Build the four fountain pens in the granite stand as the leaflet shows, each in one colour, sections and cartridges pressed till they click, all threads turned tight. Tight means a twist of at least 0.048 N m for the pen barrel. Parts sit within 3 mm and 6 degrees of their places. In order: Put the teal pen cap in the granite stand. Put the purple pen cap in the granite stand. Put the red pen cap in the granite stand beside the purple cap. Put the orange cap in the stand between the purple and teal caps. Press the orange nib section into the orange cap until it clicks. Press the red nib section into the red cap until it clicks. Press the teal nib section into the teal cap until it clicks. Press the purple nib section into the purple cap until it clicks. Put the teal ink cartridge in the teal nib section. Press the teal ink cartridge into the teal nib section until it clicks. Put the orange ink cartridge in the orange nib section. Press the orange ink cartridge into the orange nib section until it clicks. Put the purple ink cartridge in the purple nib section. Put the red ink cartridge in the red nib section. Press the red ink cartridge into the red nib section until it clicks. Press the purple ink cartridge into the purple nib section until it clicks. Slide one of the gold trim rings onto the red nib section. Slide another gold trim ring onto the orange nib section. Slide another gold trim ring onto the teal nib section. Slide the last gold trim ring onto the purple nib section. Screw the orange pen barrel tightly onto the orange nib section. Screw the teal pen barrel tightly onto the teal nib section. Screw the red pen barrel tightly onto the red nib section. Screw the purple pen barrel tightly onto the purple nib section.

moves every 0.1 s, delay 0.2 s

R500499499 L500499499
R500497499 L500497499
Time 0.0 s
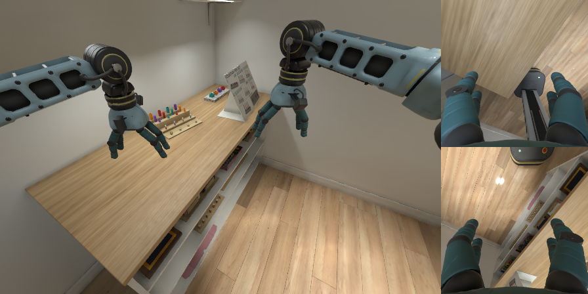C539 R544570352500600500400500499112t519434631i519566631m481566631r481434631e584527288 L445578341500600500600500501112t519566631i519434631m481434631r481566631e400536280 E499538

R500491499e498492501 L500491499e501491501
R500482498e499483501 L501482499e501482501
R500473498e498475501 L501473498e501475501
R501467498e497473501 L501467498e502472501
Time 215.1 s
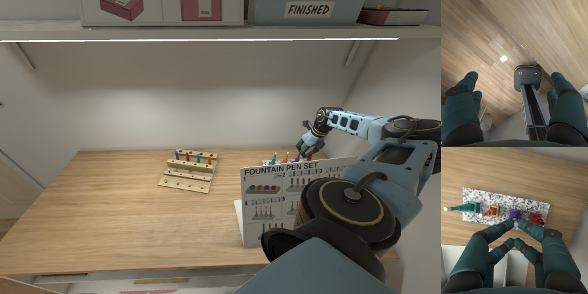C542 R599640392496598517597500522001t518494630i519511631m481505630r481494630e595558311 L381577269500600500570500571112t519566631i519434631m481434631r481566631e391535194 E454541

hold
R500499499
hold
R499499499500500498500
R498500498501500495500
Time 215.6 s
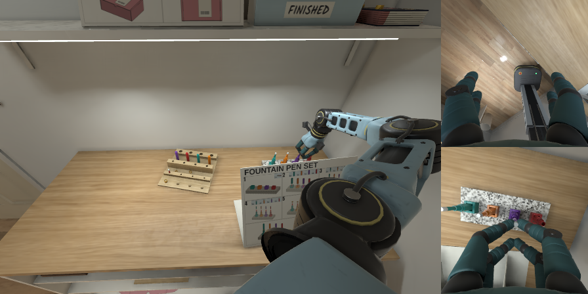C542 R599640392496598517597500522001t518494630i519511631m481505630r481494630e595558311 L381577269500600500570500571112t519566631i519434631m481434631r481566631e391535194 E454541

R497501499501500495500
R498502499501500496500
R499502499
R500502498
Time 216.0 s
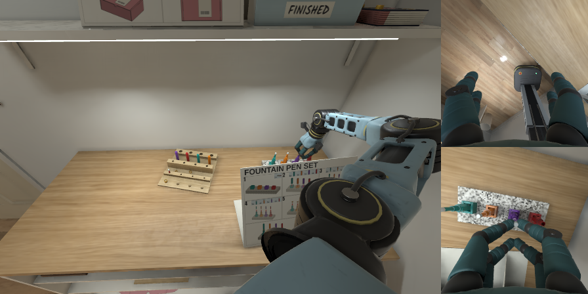C542 R598641392501598518597495522001t518494630i519511631m481505630r481494630e595557311 L381577269500600500570500571112t519566631i519434631m481434631r481566631e391535194 E454541

R500503498
R500504498
R500504499
R500505499
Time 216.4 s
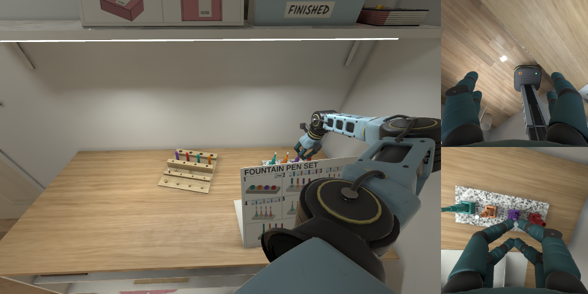C542 R598642392502598518597494522001t519494630i519511631m481505630r481494630e595557311 L381577269500600500570500571112t519566631i519434631m481434631r481566631e391535194 E454541

R500505500
hold
hold
R500501499
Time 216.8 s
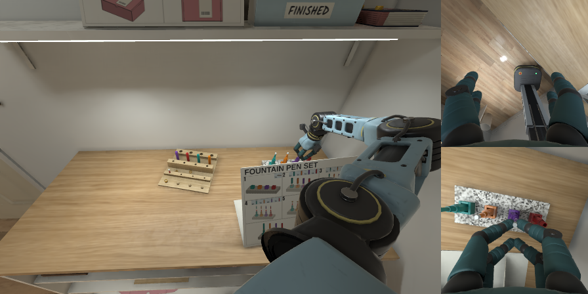C542 R598643393502598519597494522001t519493631i519510630m481505630r481494630e595558313 L381577270500600500570500571112t519566631i519434631m481434631r481566631e391535195 E454541

R500500499
R501499499
R501499499
hold
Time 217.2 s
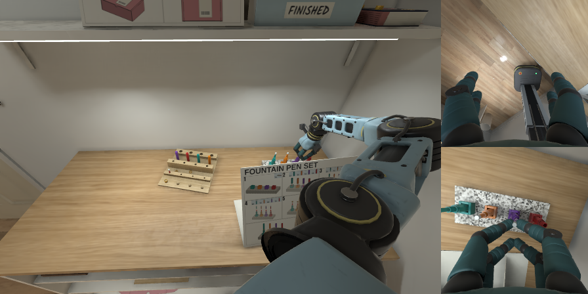C542 R598642392502598518597494522001t518493631i519510630m481505630r481494630e595558312 L381577270500600500570500571112t519566631i519434631m481434631r481566631e391535195 E454541

hold
R500500499
R500501499
R500503499
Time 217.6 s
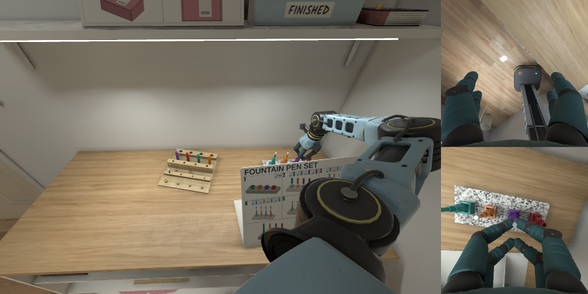C542 R598642392502598518597494522001t519493631i519510630m481505630r481494630e595557312 L381577270500600500570500571112t519566631i519434631m481434631r481566631e391535195 E454541

R500504499
R500506499
R501507499
hold
hold
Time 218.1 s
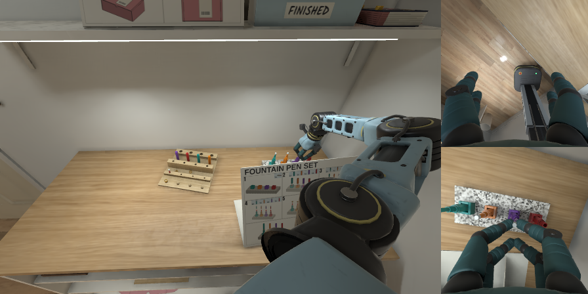C542 R598643393502598519597494522001t519492631i519509630m481505630r481494630e595558313 L381577270500600500570500571112t519566631i519434631m481434631r481566631e391535195 E454541

R501503499e499503500
R501500499e501503500
R501499500e501502500
R501498500e500500501
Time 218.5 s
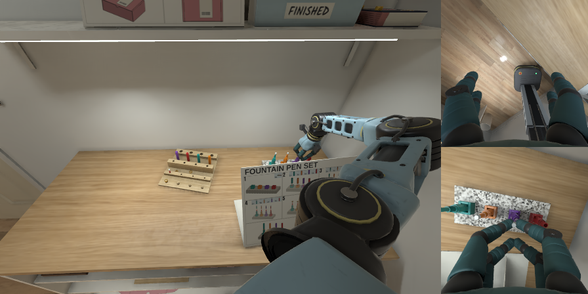C542 R599643393502598519597494522001t519492631i519509629m481505630r481494630e595558312 L381577270500600500570500571112t519566631i519434631m481434631r481566631e392535195 E454541

Rt500514494i500481491e500500501
hold
R500499498
hold
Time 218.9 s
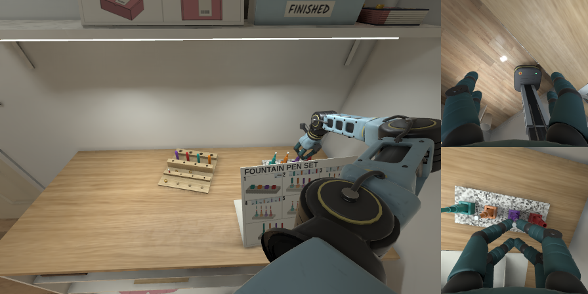C542 R598642392502598518597494522001t519492631i519509630m481505630r481494630e595558312 L381576270500600500570500571112t519566631i519434631m481434631r481566631e391535195 E454541

hold
Rt500511496i500484493m500486493r500514493
Rt500504499i500495498m500495498r500505498
Rt500499500i500501500m500501500r500499500
Rt500497500i500503500m500503500r500497500
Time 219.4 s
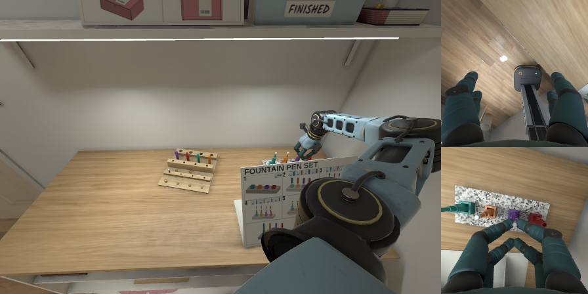C542 R598642392502598518597494522001t519492631i519510630m481505630r481494630e595558311 L381576269500600500570500571112t519566631i519434631m481434631r481566631e391535195 E454541

Rt500495500i500505500m500505500r500495500
Rt500491499i500509500m500509500r500493500
Rt500493499i500507500r500493500
Rt500496499i500502500
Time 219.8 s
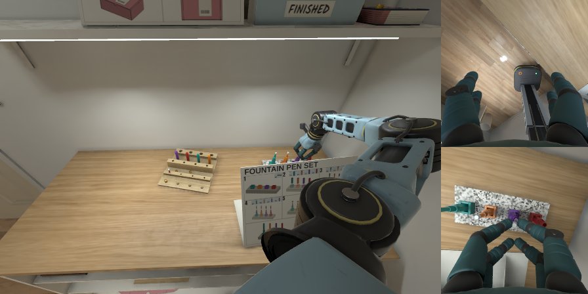C542 R598642392502598518597494522009t519489632i519514630m481508631r481490630e595558311 L381576269500600500570500571112t519566631i519434631m481434631r481566631e391535195 E454541

Rm500503500
Rm500502500
hold
Ri500499501r500499501
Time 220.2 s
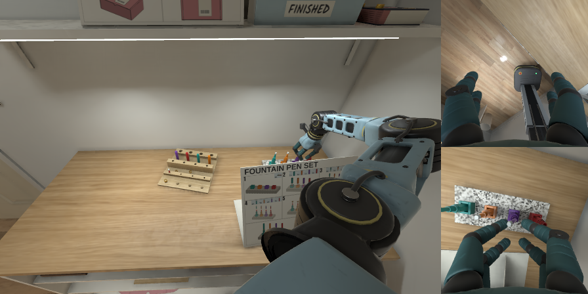C542 R598642392502598518597494522018t519483631i519517630m481516631r481484631e595558311 L381576269500600500570500571112t519566631i519434631m481434631r481566631e391535194 E454541

hold
hold
hold
hold
R499499498
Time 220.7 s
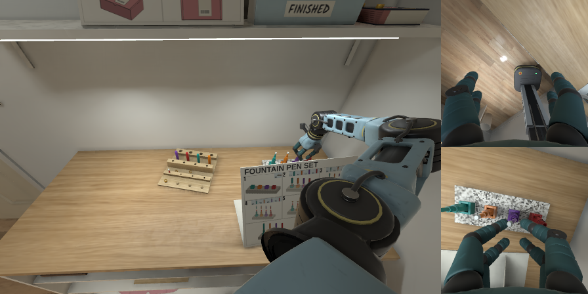C542 R598642392502598518597494522017t519483631i519517631m481516631r481483631e595558311 L381576269500600500570500571112t519566631i519434631m481434631r481566631e391535194 E454541

hold
hold
hold
Rt500504501i500495500m500495500r500506500
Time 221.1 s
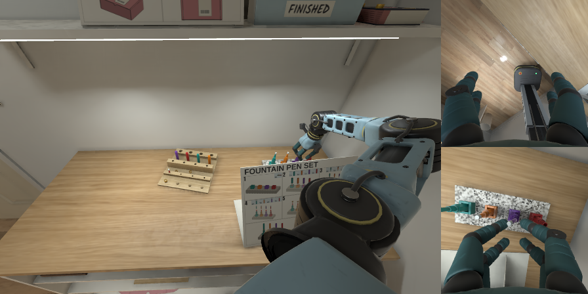C542 R598642392502598518597494522017t519483631i519516631m481516631r481483631e595558311 L381576269500600500570500571112t519566631i519434631m481434631r481566631e391535194 E454541

hold
Rt500504500i500495499r500506499
Rt500506500i500494500m500495500r500506500
Rt500506500i500495500m500495500r500506500
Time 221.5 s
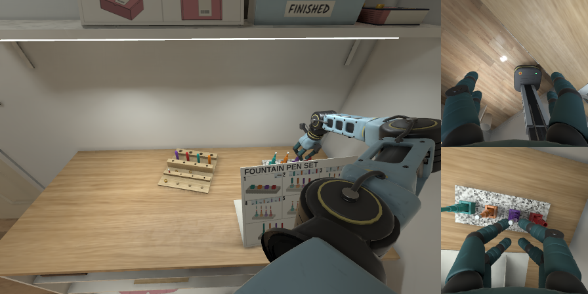C542 R598642392502598518597494522010t519487631i519512631m481512631r481488631e595558311 L381576269500600500570500571112t519566631i519434631m481434631r481566631e391535194 E454541

Rr500505500
Rt500505500i500495500m500495500r500505500
Rt500501500i500499500m500499500r500502500
Rt500505498i500494497m500494497r500507497
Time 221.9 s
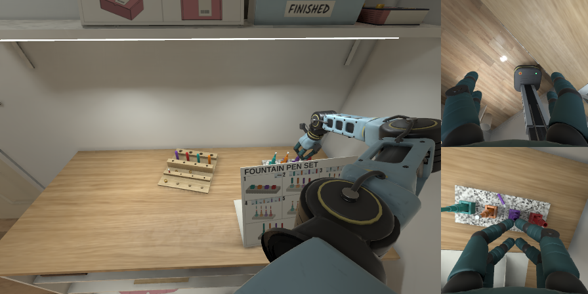C542 R598642392502598518597494522000t519493632i519507631m481508631r481494632e595558311 L381576269500600500570500571112t519566631i519434631m481434631r481566631e391535194 E454541

Rt500508496i500488495m500488495r500513494
Rt500510495i500486493m500486493r500515492
Rt500504499i500495498m500495498r500506498
Rt500503499r500505498
Rm500496498
R500497499r500505497
R500489499t500503498i500496498
R500481498
R500483498t500502499m500496498
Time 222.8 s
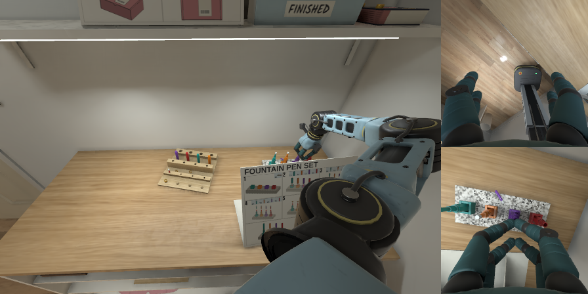C542 R598641392502598518597494522000t519494631i519506631m481507631r481495631e595557311 L381576269500600500570500571112t519566631i519434631m481434631r481566631e391535194 E454541

Rt500502499r500504498
hold
hold
R500499499
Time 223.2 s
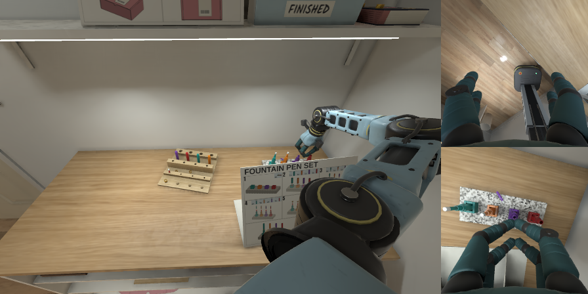C542 R598637392502598518597494522000t519494631i519507631m481507631r481495631e596557310 L381576269500600500570500571112t519566631i519434631m481434631r481566631e391535195 E454541

Rt500502499i500497498m500497498r500504498
Rt500493502i500505502m500506502r500495502
Rt500476506i500523505m500525506r500476505
Rt500453504i500545505m500540505r500452504
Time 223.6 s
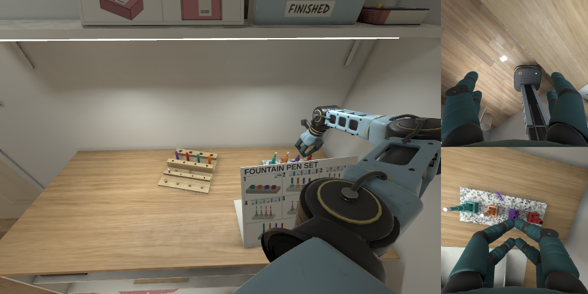C542 R598637392502598518597494522001t519491632i519508631m481509631r481493631e596557310 L381576269500600500570500571112t519566631i519434631m481434631r481566631e391535194 E454541

Rt500455501i500549502m500546501r500447500
Rt500464496i500537498m500540497r500463498
Rt500479494i500526494m500528494r500474494
Rm500515496r500487496
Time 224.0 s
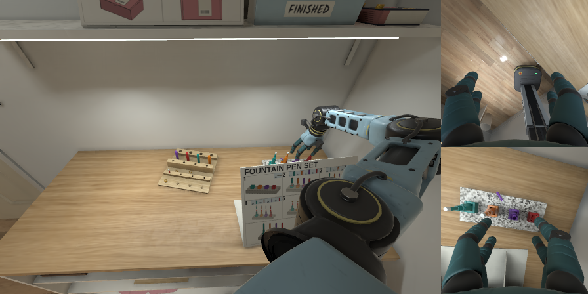C542 R598637392502598518597494522098t519441634i519556635m481556635r481443634e596557310 L381576269500600500570500571112t519566631i519434631m481434631r481566631e391535194 E454541

Rt500495498
R500497498t500505500i500497499m500496499r500503499
R500487498t500513500i500489499m500489499r500511499
R500477498
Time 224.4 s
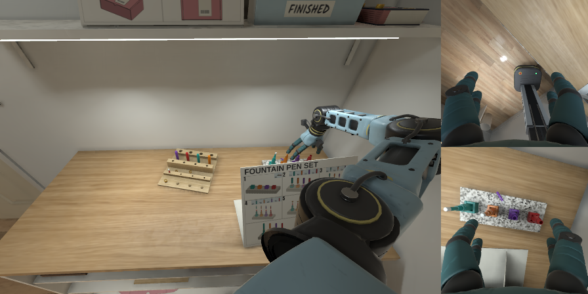C542 R598637392502598518597494522112t519435631i519565631m481565632r481435631e596557310 L381576269500600500570500571112t519566631i519434631m481434631r481566631e391535194 E454541

R500479499t500511499i500490499m500489499r500511499
Rt500511499i500489500m500489500r500511500
R500496499t500512493i500488497m500488497r500512497
Rt500514488i500488492m500488492r500512492
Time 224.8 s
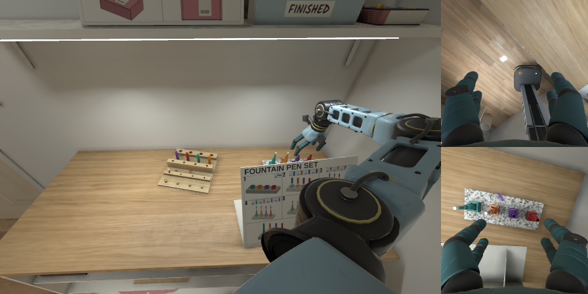C542 R598631392502598518597494522085t519450631i519552631m481552631r481448631e597555308 L381576269500600500570500571112t519566631i519434631m481434631r481566631e391535195 E454541

Rt500517483i500486486m500486486r500514486
Rt500514485i500484483m500484483r500516483
Rt500510490i500487486m500487486r500514486
Rt500508495i500490490m500490490r500510490
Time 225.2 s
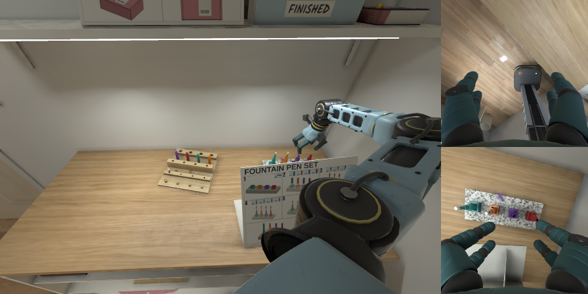C542 R598631392502598518597494522049t519470615i519535620m481535620r481464620e597555308 L381576269500600500570500571112t519566631i519434631m481434631r481566631e391535194 E454541

Rt500509498i500491494m500491494r500509494
Rt500510499i500492497m500491497r500508497 B497498503
Rt500506499i500491498m500490498r500509498 B490491510
Rt500503499i500500499m500500499r500500499 B479482519
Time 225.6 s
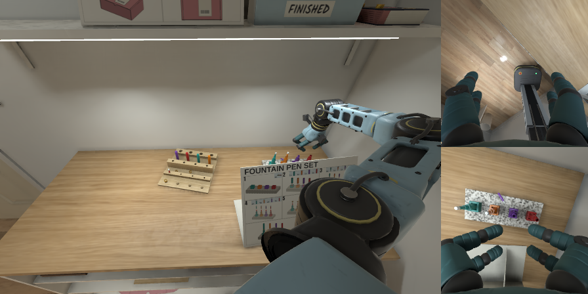C542 R598631392502598518597494522027t519480610i519523610m481523610r481476610e598555308 L381576269500600500570500571112t519566631i519434631m481434631r481566631e391535194 E454541

Rt500504498i500497498m500497498r500503498 B469473527
Rt500501500i500496500m500496500r500504500 B462466534
Rt500501499i500496498m500496498r500504498 B457461540
Rt500502499i500494498m500494498r500506498 B455458543
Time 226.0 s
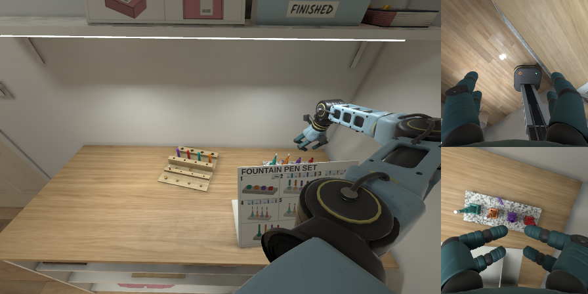C542 R599630392502598518597494522018t519485608i519519609m481519609r481481609e599555308 L382576269500600500570500571112t519566631i519434631m481434631r481566631e392534194 E454541

Rt500500501i500500501m500500501r500500501 B454458543
Rt500501500i500498500m500498500r500502500 B457461540
Rt500498501i500500501m500500501r500500501 B461465536
B468471530
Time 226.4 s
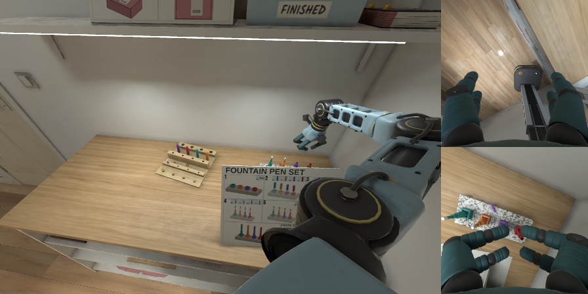C542 R598631392502598518597494522014t519486609i519516609m481516608r481484608e596555308 L381576270500600500570500571112t519566631i519434631m481434631r481566631e390535195 E454541

Rm500500501r500500501 B476479523
B486488513
hold
hold
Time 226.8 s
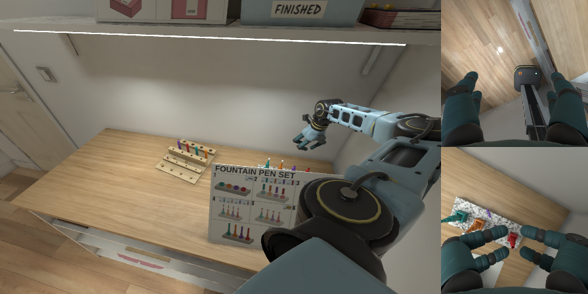C542 R597631392502598518597494522015t519484609i519516609m481515609r481484609e595555308 L380576269500600500570500571112t519566631i519434631m481434631r481566631e389535195 E454541

hold
R500499499
hold
hold
